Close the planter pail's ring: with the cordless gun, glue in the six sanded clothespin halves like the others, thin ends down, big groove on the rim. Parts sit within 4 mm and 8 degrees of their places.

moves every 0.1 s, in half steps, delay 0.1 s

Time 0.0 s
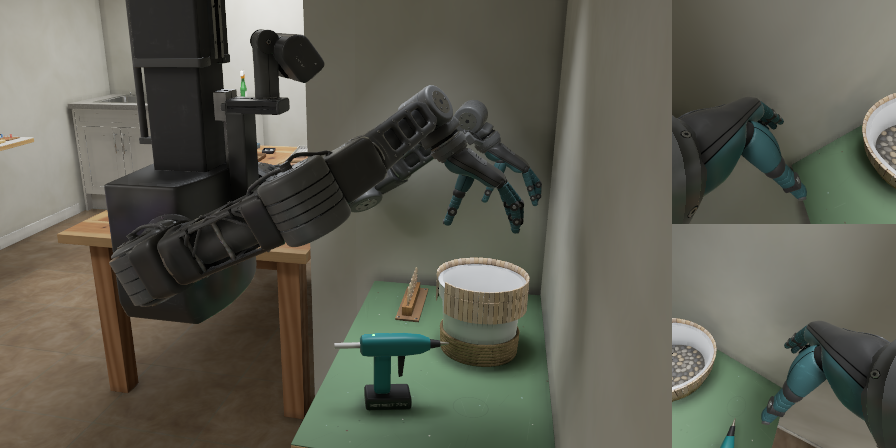C518 R562590520500600500597500475096t515488623i521606624m504606625r487607622e485559454 L603608622500600501403500525096t515512623i521394624m504394625r487393622e513612661

hold
R500498500 L500498500
R500492500e500492500 L500492500e500492500
R500482500e500482500 L500482500e500482500
R500474500e500472500 L500472500e500472500
R500466500e500464500 L500466500e500464500
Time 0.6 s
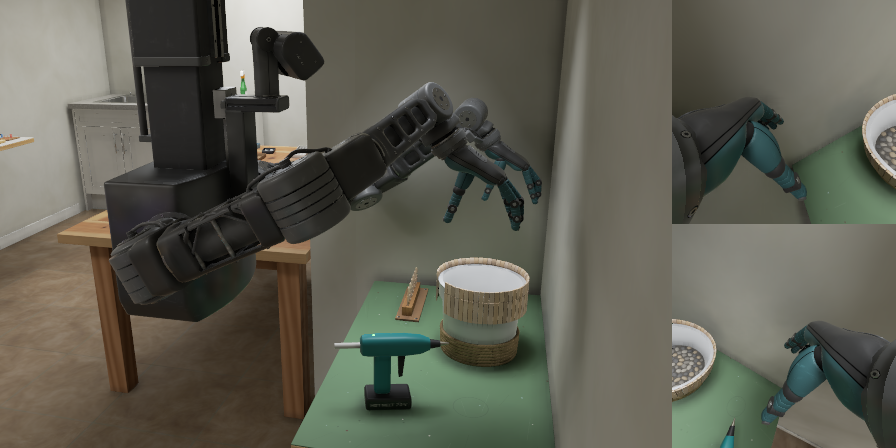C518 R562588520500600500597500475096t515488623i521606624m504606625r487607622e485557454 L602606622500600501403500525096t515512623i521394624m504394625r487393622e513610661

R500458500e500458500 L500458500e500458500
R500450500e500454502 L500452500e502454498
R500444500e498452502 L500444500e504452497
R500450500e498454502 L500450500e504454497
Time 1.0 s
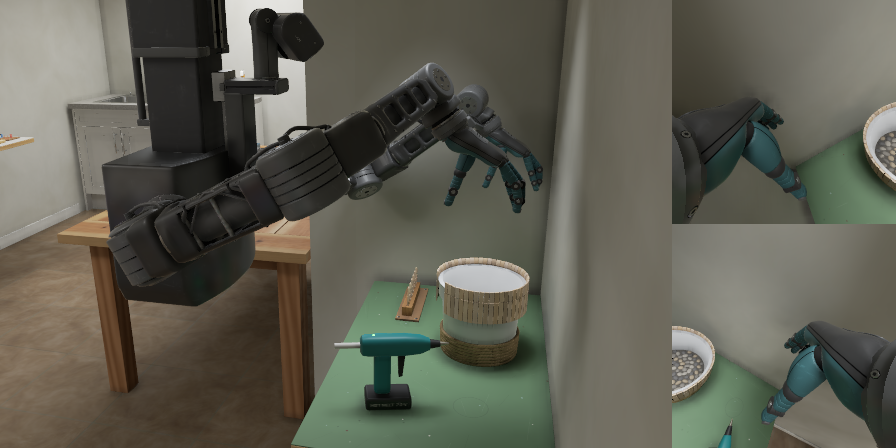C518 R562579520500600500597500475096t515488623i521606624m504606625r487607622e485549454 L602598622500600501403500525096t515512623i521394624m504394625r487393622e513602660

R500456500e500458500 L500456500e502458500
R500460500e500460500 L500460500e500458500
R500460500e500460500 L500460500e500460500
R500462500e500462500 L500462502e498462500
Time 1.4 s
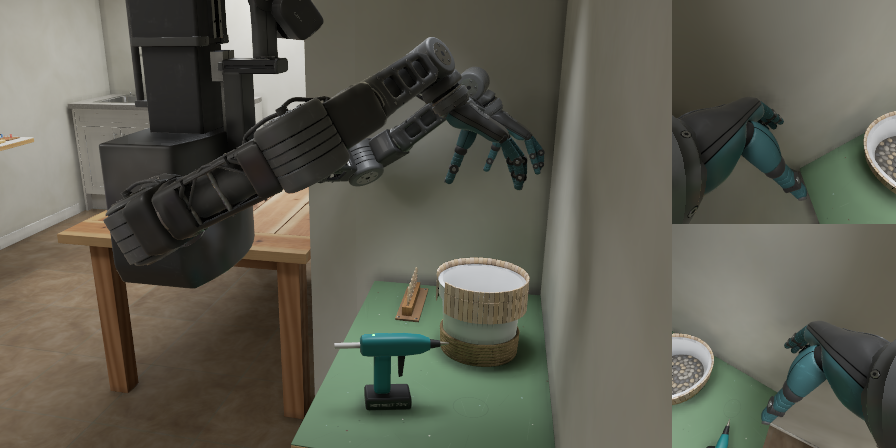C518 R562569520500600500597500475096t515488623i521606624m504606625r487607622e485540454 L602588622500600501403500525096t515512623i521394624m504394625r487393622e514592660

R500462500e500462500 L500464500e498462500
R500462500e500462500 L500462500e500460500
R500462500e500462500 L500462500e500462500
R500462500e500462500 L500460500e500462500
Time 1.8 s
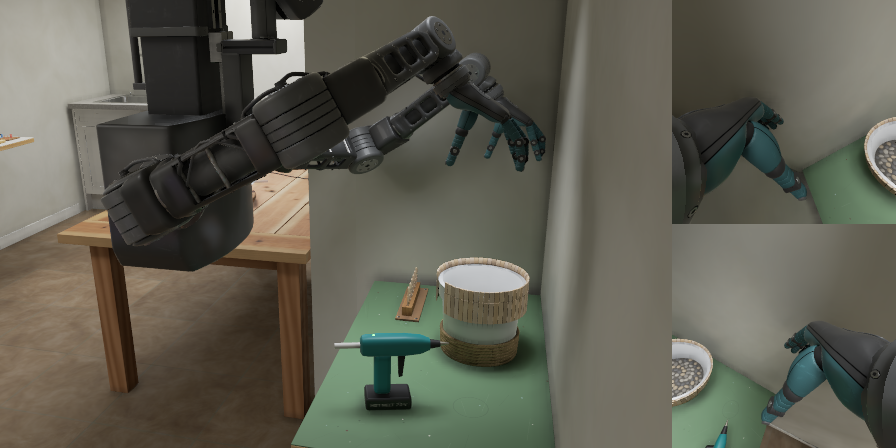C518 R562561520500600500597500475096t515488623i521606624m504606625r487607622e485531454 L603580622500600501403500525096t515512623i521394624m504394625r487393622e514584660

R500462500e500460500 L500462500e500462500
R500460500e500460500 L500460500e500460500
R500460500e500460500 L500460500e500460500
R500460500e500460500 L500460500e500460500
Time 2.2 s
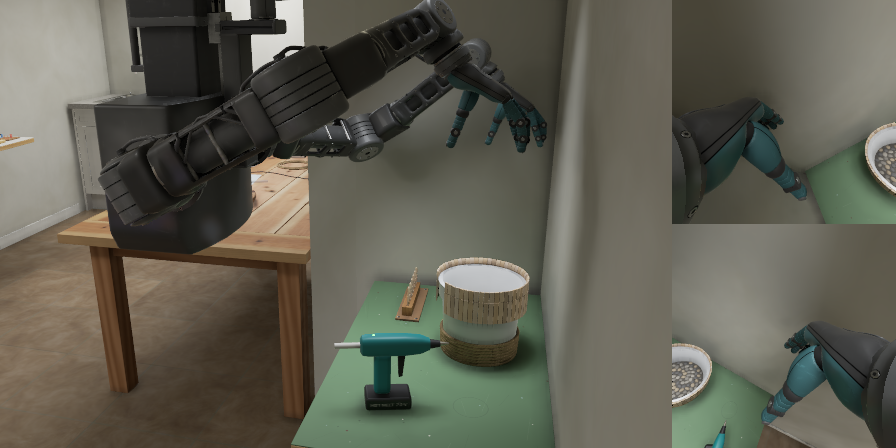C518 R562553520500600500597500475096t515488623i521606624m504606625r487607622e485523454 L603571622500600501403500525096t515512623i521394624m504394625r487393622e514576660

R500462500e500460500 L500462500e500460500
R500462500e500460500 L500462500e500460500
R500460500e500460500 L500460500e500460500
R500460500e500460500 L500460500e500460500
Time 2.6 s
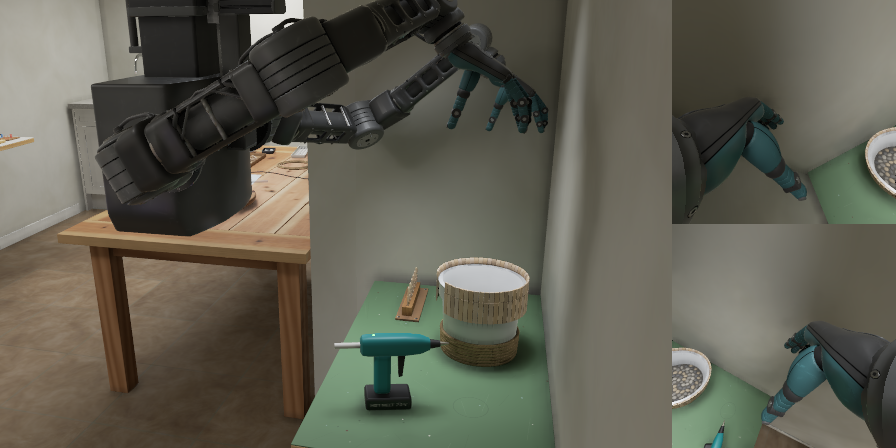C518 R562545520500600500597500475096t515488623i521606624m504606625r487607622e485515454 L603563622500600501403500525096t515512623i521394624m504394625r487393622e514567660

R500458500e500460500 L500460500e500460500
R500460500e500460500 L500460500e500460500
R500460500e500460500 L500458500e500460500
R500462500e500460500 L500460500e500460500
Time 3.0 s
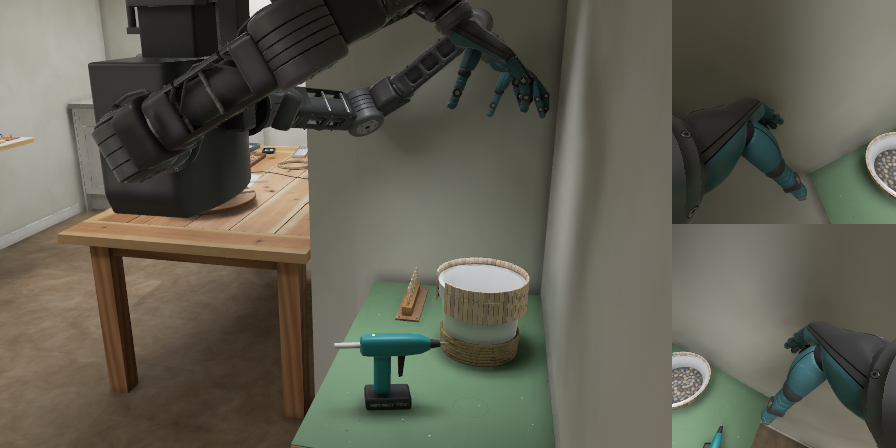C518 R562536520500600500597500475096t515488623i521606624m504606625r487607622e485506454 L603555622500600501403500525096t515512623i521394624m504394625r487393622e514559660

R500460500e500460500 L500462500e500460500
R500460500e502460500 L500462500e498460500
R500458500e502458500 L500458500e500458500
R500458500e500456500 L500458500e500456500
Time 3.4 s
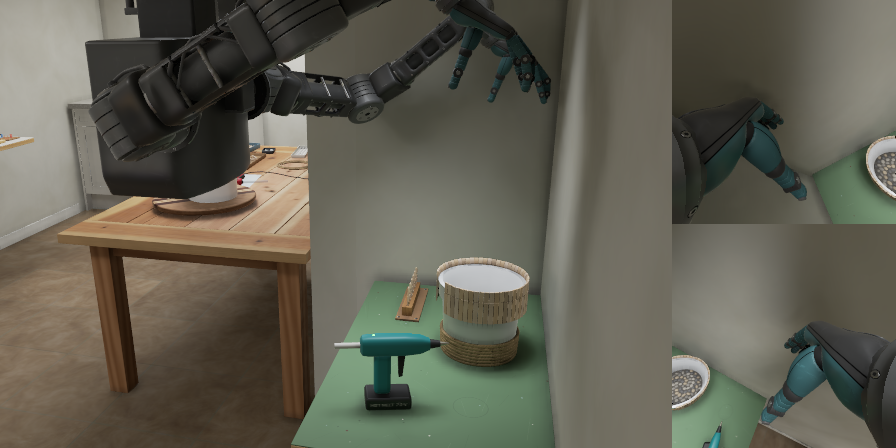C518 R562528520500600500597500475096t515488623i521606624m504606625r487607622e485498454 L602546622500600501403500525096t515512623i521394624m504394625r487393622e514551660

R500462500e500460498 L500462500e498458502
R500472500e502464498 L500470500e496464503
R500480500e502474498 L500480500e496474503
R500490500 L500490500
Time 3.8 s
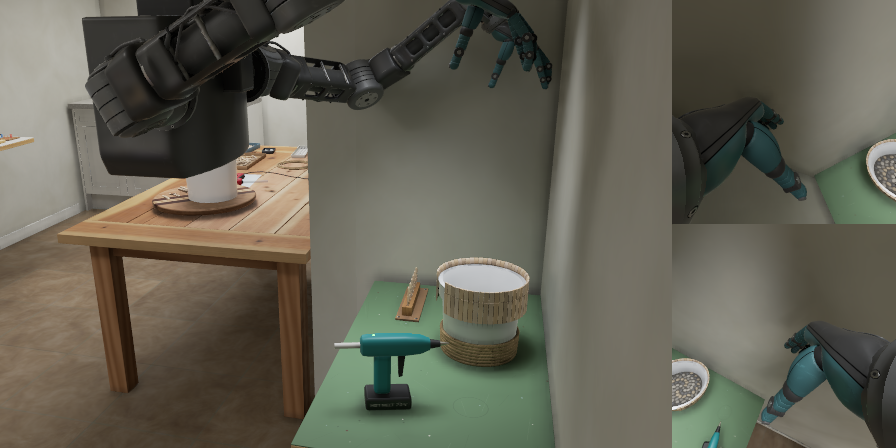C518 R562520520500600500597500475096t515488623i521606624m504606625r487607622e485489454 L603538622500600501403500525096t515512623i521394624m504394625r487393622e513542660

hold
hold
hold
hold
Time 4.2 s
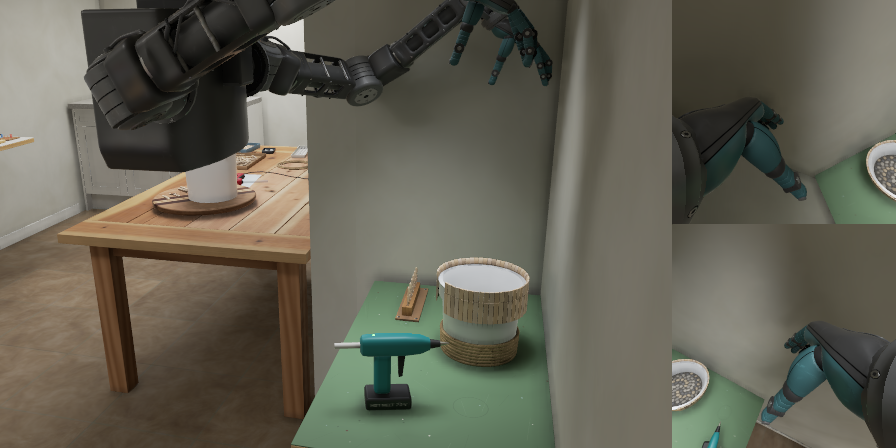C518 R562519520500600500597500475096t515488623i521606624m504606625r487607622e485488454 L603537622500600501403500525096t515512623i521394624m504394625r487393622e513541661

hold
Lm500501500
Li498500500m500515500r500508501
Li496500500m500547485r500538496
Li495500500m501555465r502563471
Lm502542453r502554450
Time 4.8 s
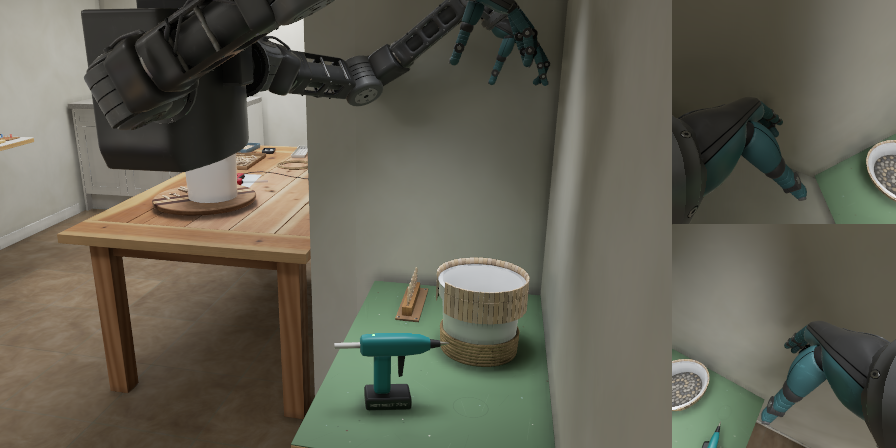C518 R562519520500600500597500475096t515488623i521606624m504606625r487607622e485488454 L603537622500600501403500525086t515512623i518395624m504427619r487419621e513541661

Li498500500m502518464r503528454
Lr501505473
hold
Lr500499495
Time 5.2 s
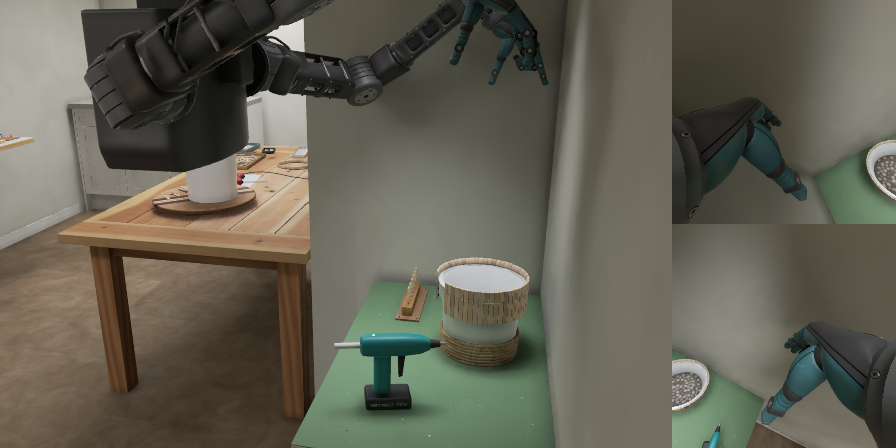C518 R562519520500600500597500475096t515488623i521606624m504606625r487607622e485488454 L603537622500600501403500525072t515512623i516395624m506457575r490461569e513541661

Rm500499500
Ri498500500m500485500r500492501
Ri496500500m500453485r500462496
Ri495500500m501445465r502437471
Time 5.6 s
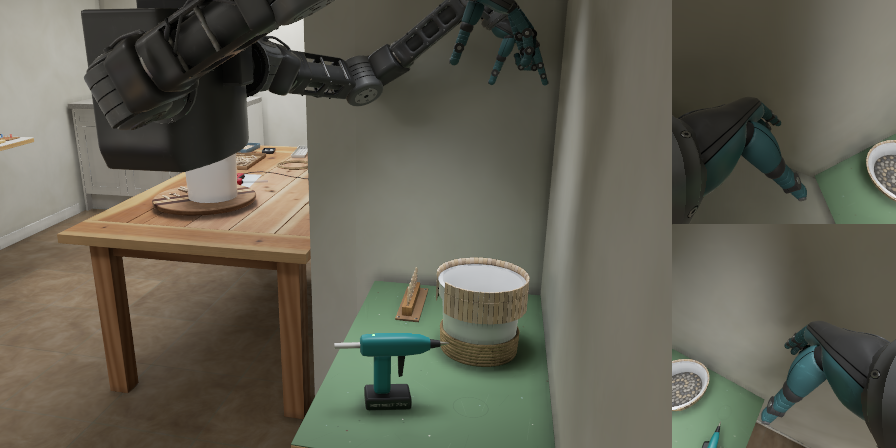C518 R562519520500600500597500475096t515488623i520606624m504597625r487601622e485488454 L603537622500600501403500525072t515512623i516395624m506457575r490460566e513541661

Rm502458453r502446450
Ri498500500m502482464r503472454
Rr501495473
hold
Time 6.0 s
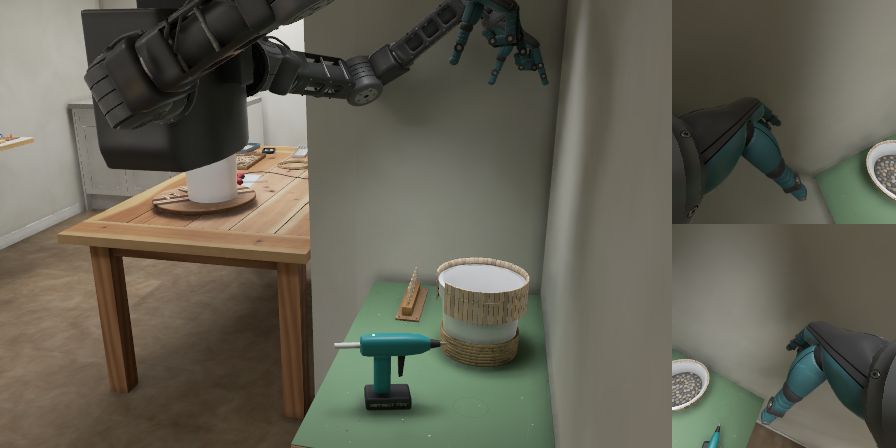C518 R562519520500600500597500475072t515488623i516604624m506544577r490539573e485488454 L603537622500600501403500525072t515512623i516395624m506457575r490460566e513541661

Rr500501495
R502500498
R505506495502500500500
R509518486504498499500
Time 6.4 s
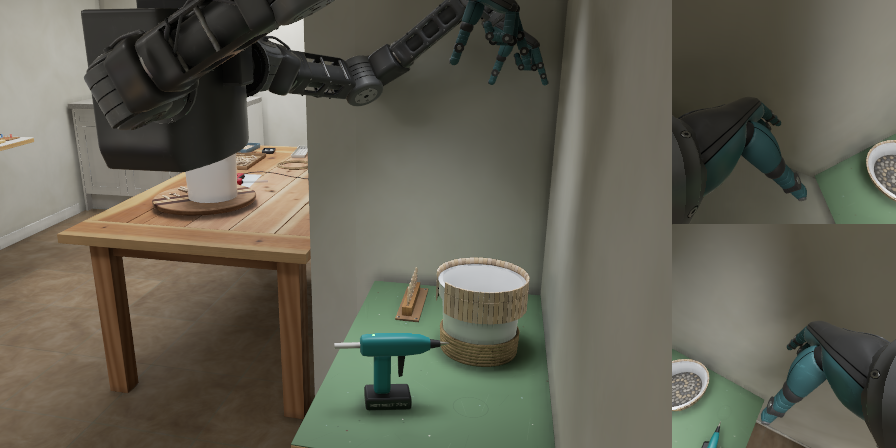C518 R562519520500600500597500475072t515488623i516605624m506543575r490540566e485488454 L603537622500600501403500525072t515512623i516395624m506457575r490460566e513541661

R516532476506498499500
R520546465508496500500e493524465
R524562456510496500500e487530456
R522576449514496499500e483540446
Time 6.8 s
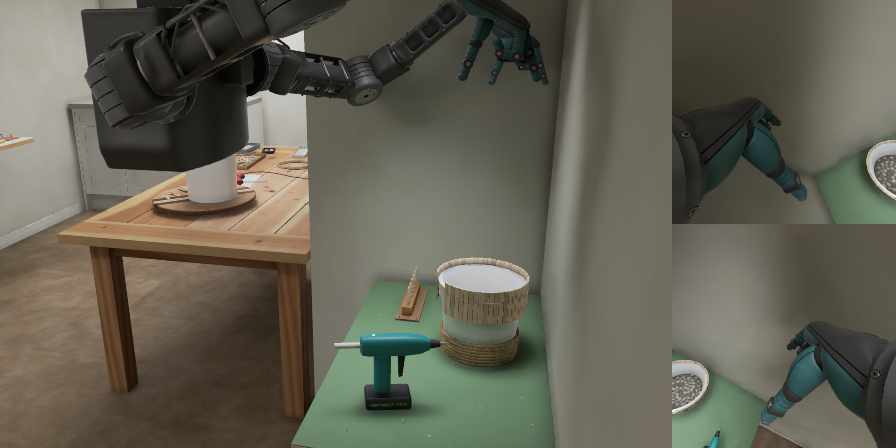C518 R566527515500600505597501477072t515488623i516605624m506543575r490540566e485492449 L603537623500600501403500525072t515512623i516395624m506457575r490460566e513540661

R521590441516494499500e478550439
R515604434518494498500e470558433
R506618429520494498500e461562430
R492630428522492500500e451566428
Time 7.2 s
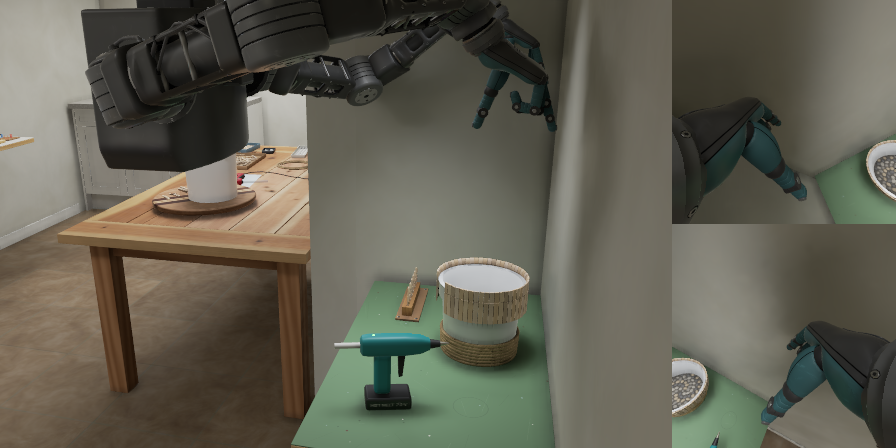C518 R569547502501599517598503481072t515488623i515605624m506543575r490540566e480502437 L603537622500600501403500525072t515512623i516395624m506457575r490460566e513540661

R477638427524492499500e441570428
R459644429526494499500e431570432
R440646435526496499500e420566437
R423644440528496498500e411566440
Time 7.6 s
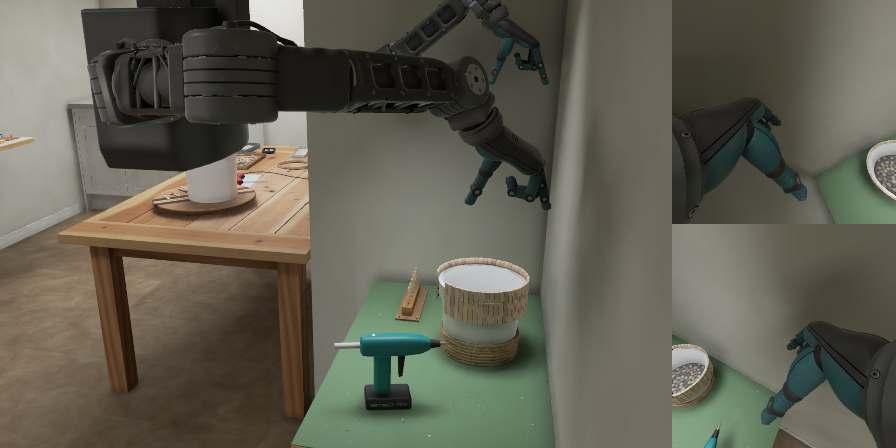C518 R563576488500594534599505487072t515488623i515606624m506543575r490540566e469516422 L603537623500600501403500525072t515512623i516395624m506457575r490460566e513540661

R406634448530498498500e402558448
R391624457530500498500e398550457
R379612465532502496500e391540465
R372592473532504496500e389532473
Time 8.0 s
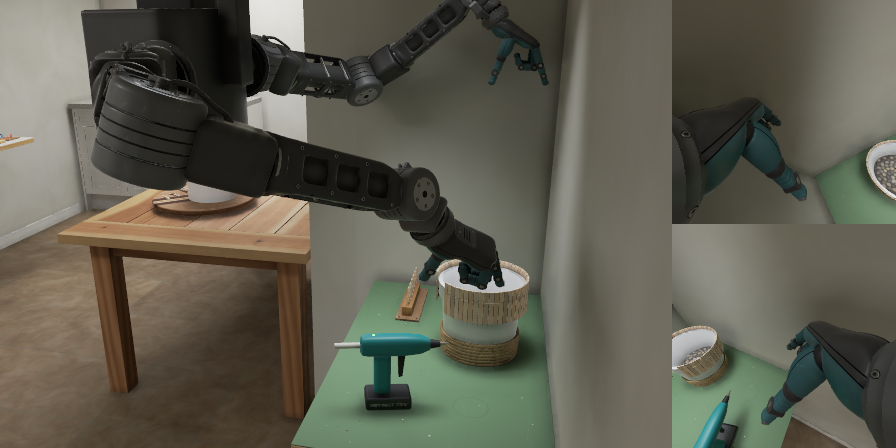C518 R542603479501585553599506489072t515488623i515606624m506543575r490540566e449528411 L603537622500600501403500525072t515512623i516395624m506457575r490460566e513541661

R370572481532506496500
R371558489529508494500
R376540492527510493500
R383524497525510493500
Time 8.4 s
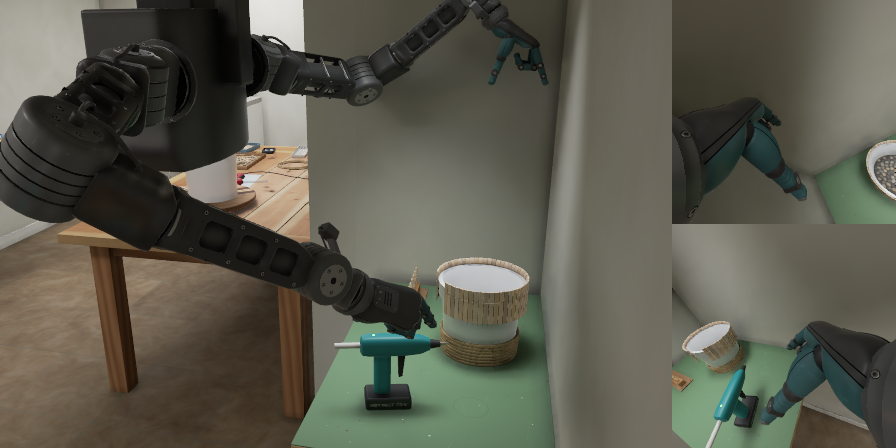C518 R515617475508571570599504484072t515488623i515605624m506543575r490540566e425534407 L603537622500600501403500525072t515512623i516395624m506457575r490460566e513541661

R396512500523512493500
R409504502521512494500
R423498503517512494500
R437492502513510495500
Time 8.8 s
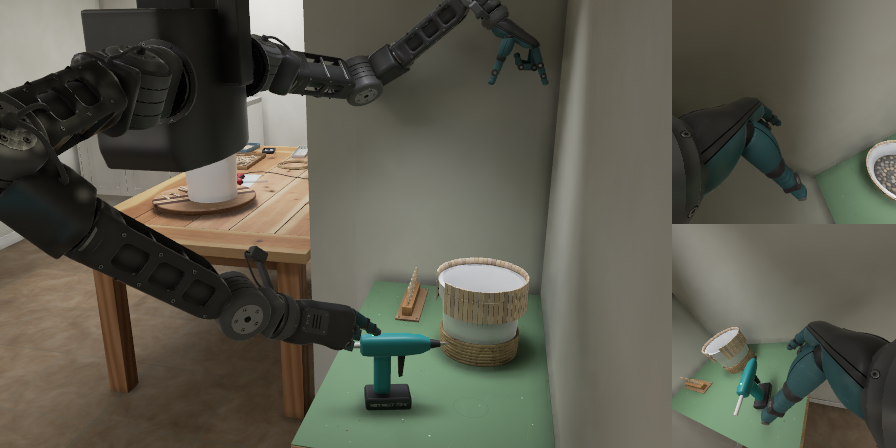C518 R494618475519559579597501476072t515488623i515605624m506543575r490540566e407531408 L602537623500600501403500525072t515512623i516395624m506457575r490460566e513541661

R451492502511510496500
R464492501509508496500
R478494500505504497500
R488498500
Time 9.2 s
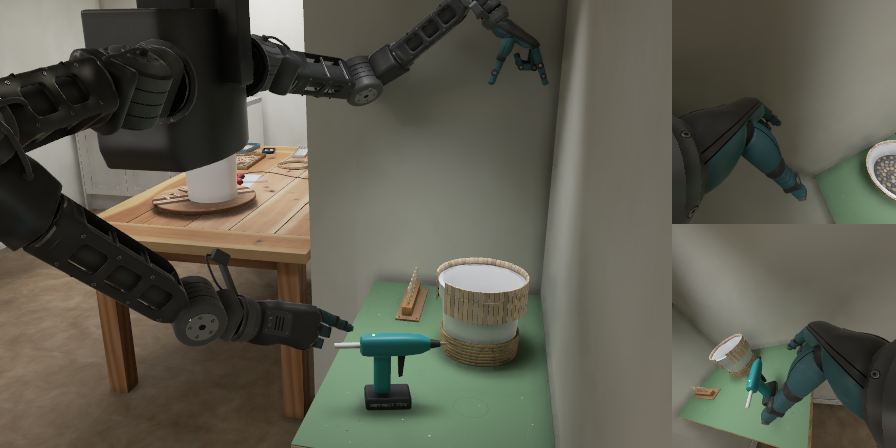C518 R485616475526552581595500469072t515488623i515605624m506543575r490540566e398528410 L602537622500600501403500525072t515512623i516395624m506457575r490460566e513541661

hold
hold
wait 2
L499506496
L498516488502504500500
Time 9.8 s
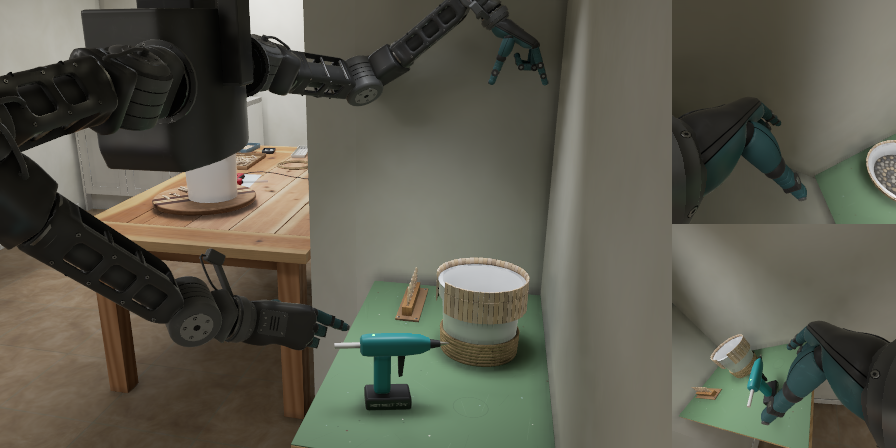C518 R484616475526552581595500469072t515488623i515606624m506543575r490540566e397528410 L603537622500600501403500525072t515512623i516395624m506457575r490460566e513541661

L496528480502506502500e499520494
L494540473502508502500e500528490
L493552465504510501500e496534491
L487562458504512501500e492540491
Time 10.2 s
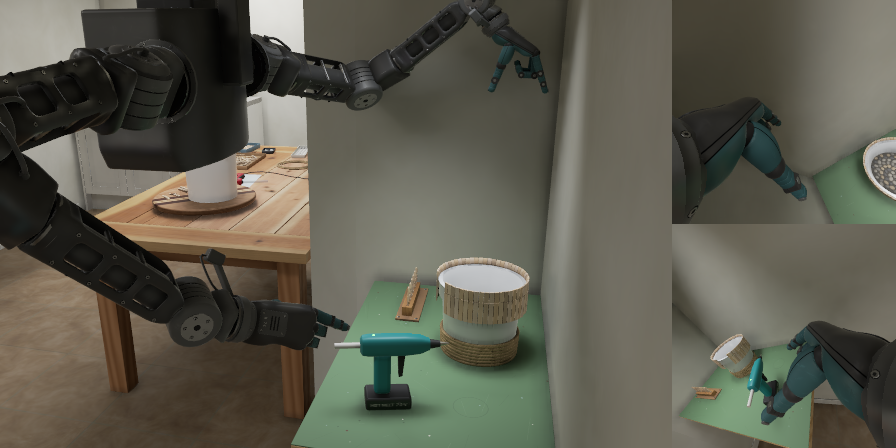C518 R484616475526552581595500469072t515488623i515606624m506543575r490540566e397528410 L602542619499600502404499529072t515512623i516395624m506457575r490460566e513544660

L482570453504514501500e490548490
L476578452502514502500e485554489
L469584449502516502500e479560488
L463588448500516502500e473564487
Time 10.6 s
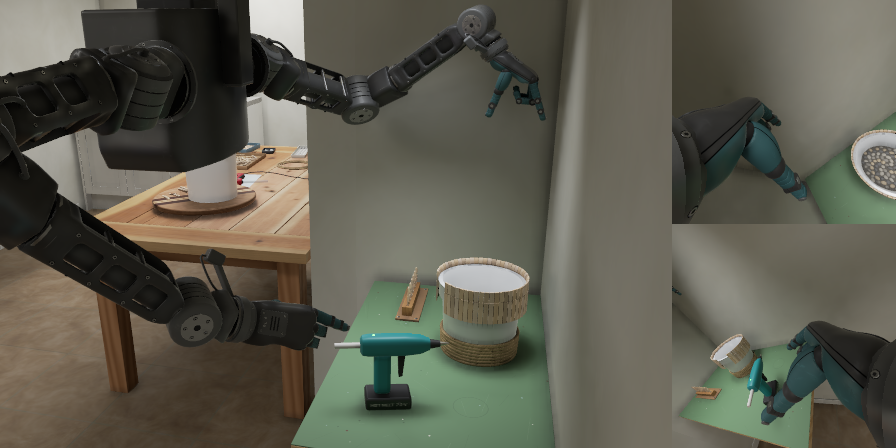C518 R484616475526552581595500469072t515488623i515606624m506543575r490540566e397528410 L599557609499600505407497538072t515512623i516395624m506457575r490460566e511554657

L457592449500516500500e465568489
L450592453500514500500e459568488
L442588457498514500500e451568489
L437584462496512501500e445564491
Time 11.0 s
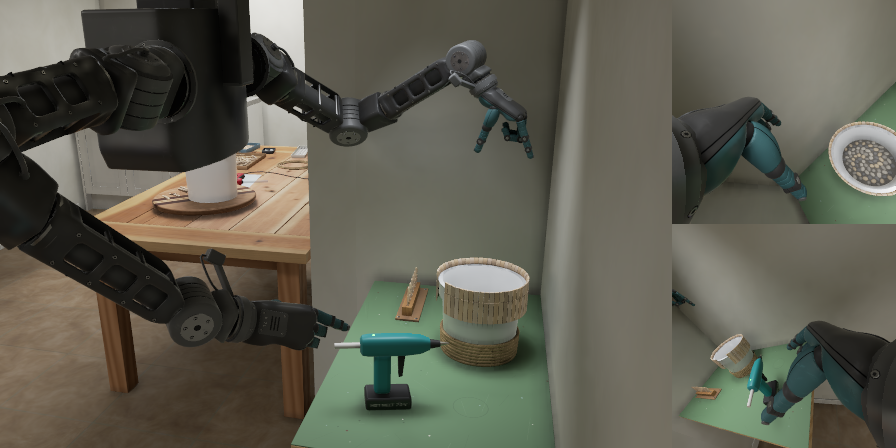C518 R484616475526552581595500469072t515488623i515606624m506543575r490540566e397528410 L590576599500600506412497548072t515512623i516395624m506457575r490460566e504567655

R500500500 L434580466496510501500e439562492
L431574473496510501500e433558491
L431568479496508501500e429552492
L432560485496506501500e427544494
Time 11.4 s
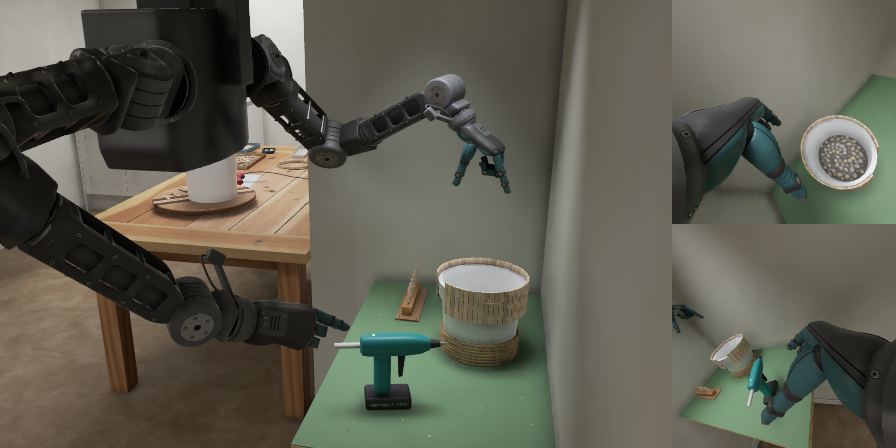C518 R484616475526552581595500469072t515488623i515606624m506543575r490540566e397528410 L576593591500600503417498555072t515512623i516395624m506457575r490460566e491581653

L434552489e428538496
L438544494498502500500e430532496
L441538500498502500500e432526497
L447532502498500500500e436520498
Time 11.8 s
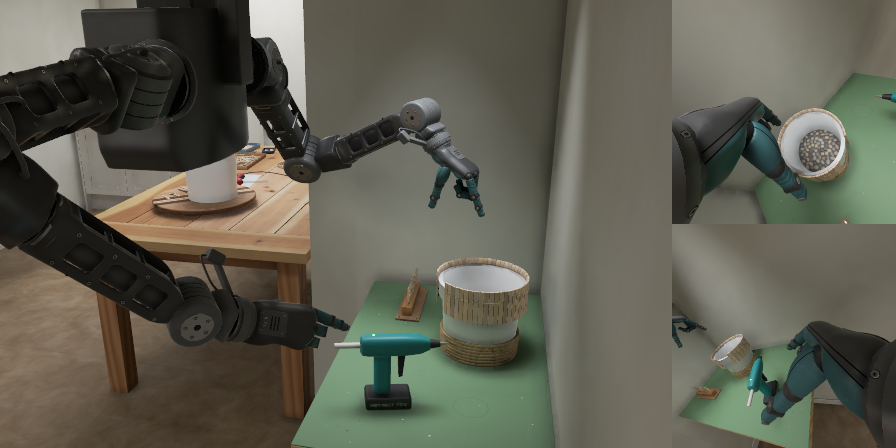C518 R484616475526552581595500469072t515488623i515605624m506543575r490540566e397528410 L562604589500600501418499558072t515512623i516395624m506457575r490460566e475589652

L454526503e442514497
L460520504e451510498
L468514504e459506500
L476510505500500500500e469504500
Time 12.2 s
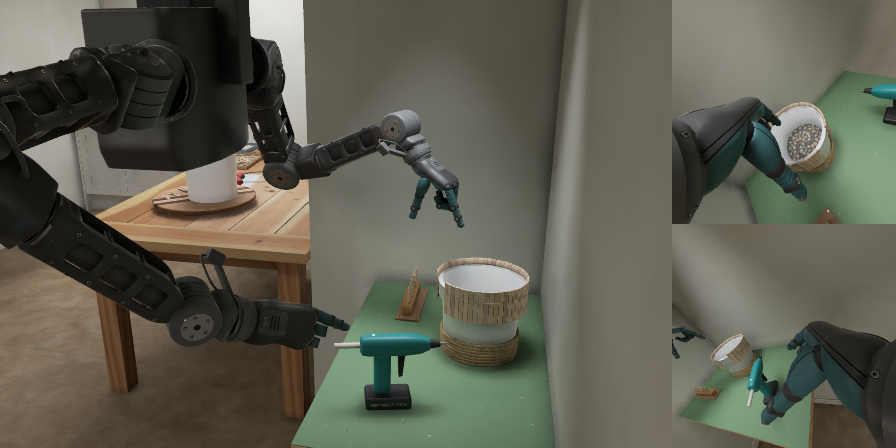C518 R484616475526552581595500469072t515488623i515605624m506543575r490540566e397528410 L552610589500600500418500558072t515512623i516395624m506457575r490460566e463592652

L486506503
L492504502
hold
hold
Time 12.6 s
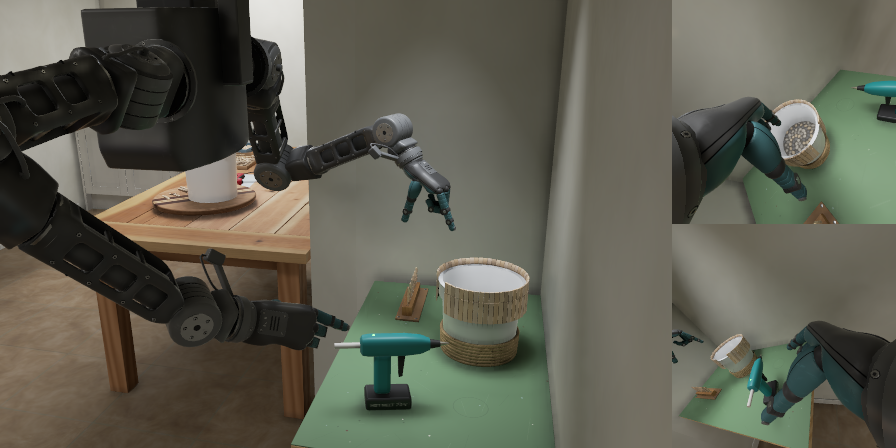C518 R484616475526552581595500469072t515488623i515605624m506543575r490540566e398528410 L549612590500600500418500558072t515512623i516395624m506457575r490460566e458593652

hold
B500500503
B501500515
B503500532
B505500548
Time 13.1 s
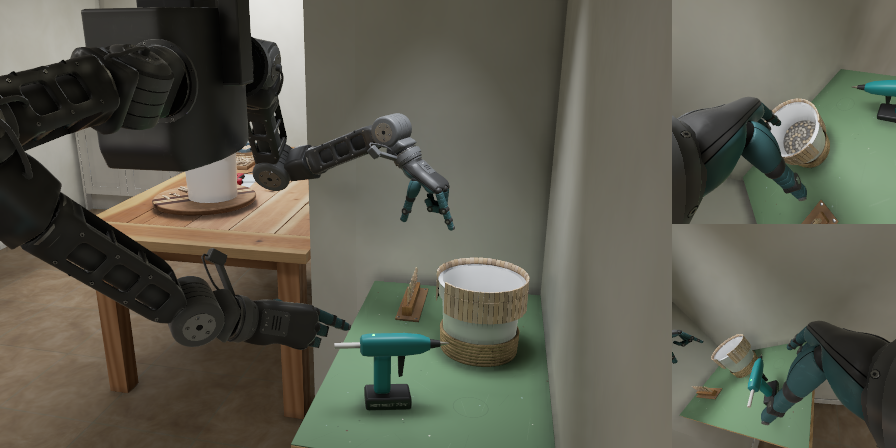C518 R485616476525552582596500471072t515488623i515605624m506543575r490540566e400528409 L548612592500600500418500557072t515512623i516395624m506457575r490460566e457593652

B507500560
B507499567
B507499568
B506499564
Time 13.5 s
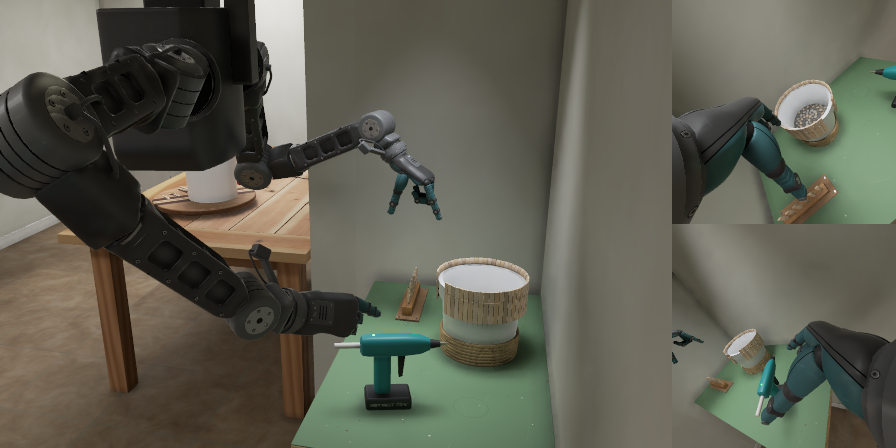C518 R499616486511552585599500487072t515488623i515606624m506543575r490540566e426528406 L542612610500600500409500542072t515512623i516395624m506457575r490460566e442593655

B505499554
B504499541
B502499523
hold
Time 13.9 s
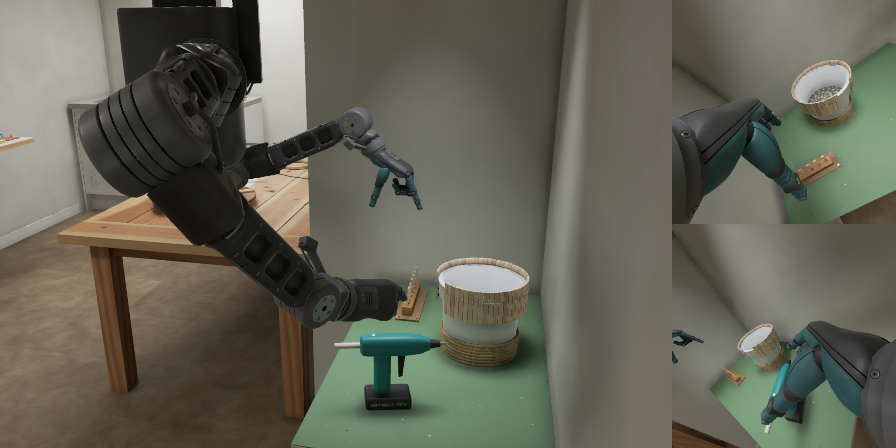C518 R510616497498552586600500503072t515488623i515606624m506543575r490540566e451528407 L533612627500600500404500527072t515512623i516395624m506457575r490460566e427593655

hold
hold
hold
hold
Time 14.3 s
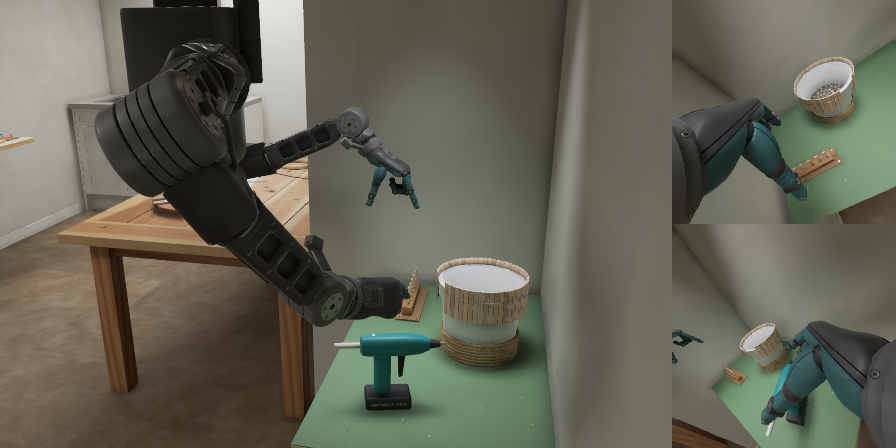C518 R511616498497552586600500504072t515488623i515605624m506543575r490540566e453528407 L532612628500600500403500526072t515512623i516395624m506457575r490460566e426593655

hold
R504514501506500501500t500504501i500496501 L505512507498500500500t500496501i500504501
R509528502512500500500t500512501i500489501 L513526516496500501500t500488501i500511501
R515548505518500500500t500508501i500492501 L522544528494500501500t500488501i500512501
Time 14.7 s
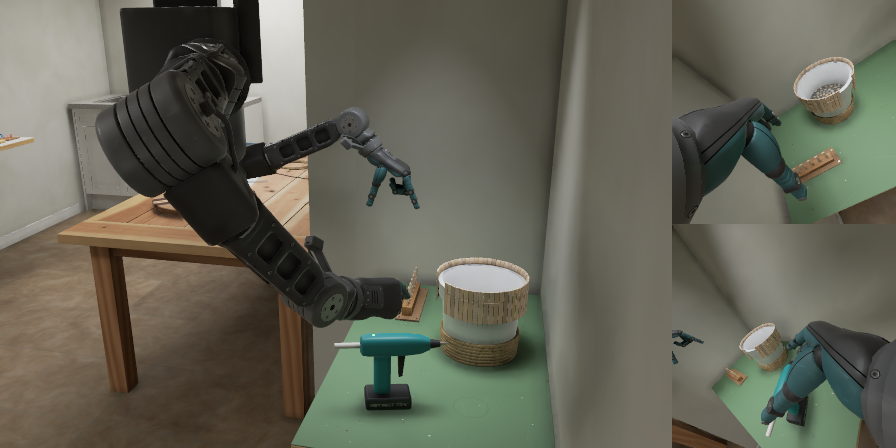C518 R511617498497550586600500504070t515489623i515604624m506543575r490540566e454528407 L532613628499600500403500526070t515511623i516396624m506457575r490460566e426593655

R520562506525502501500t500506500i500494500 L529558535494500501500t500487500i500513500
R524578507529502502500t500503501i500496501 L535570542492500502500t500488500i500513500
R528586509533502503500t500508501i500491501m500500498r500500498 L538576547490500502500t500487500i500513500
R529588511533502503500t500501500i499500500m500500499r500501500 L540580549490500502500t500486500i500513500
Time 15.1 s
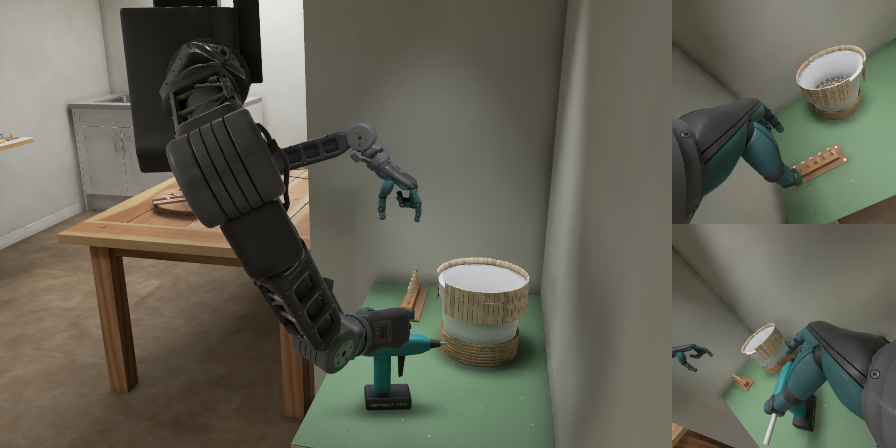C518 R515628499497535593600500504056t515498624i516594625m506543575r490540566e470540411 L538624635498600495404499526045t515495624i516413625m506457575r490460566e428593655

R525586513531502502500r500500501 L540580549492498502500t500488500i500512500
R518580517525502501500m500500501r500500501 L536576546492498502500t500490500i500512500
R511574522516502501500i500501500 L533570540492500502500t500492500i500511500
R504566528 L525560532494500499500t500491500i500504500
